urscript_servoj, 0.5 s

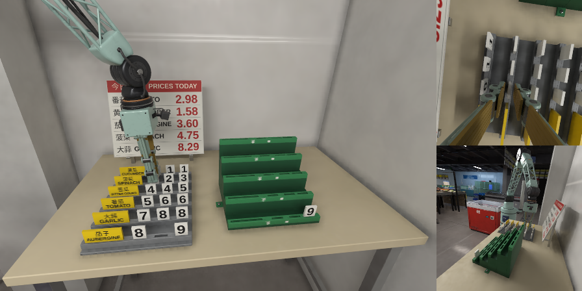R joints -37 36 108 -4 33 40, 638 440 56, 7 0 -100, 0 -100 0, 22. Torso joints 24. Base. Camera 783 -219 456, 11 90 -41, 99 -12 1
servoj([-0.6439, 0.6241, 1.8817, -0.0729, 0.5814, 0.7038])
rq_move(223)
set_torso([0.024])
set_base([0.000, 0.000, 0.0000])

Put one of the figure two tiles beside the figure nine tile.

servoj([-0.6440, 0.6210, 1.8809, -0.0728, 0.5851, 0.7036])
rq_move(255)
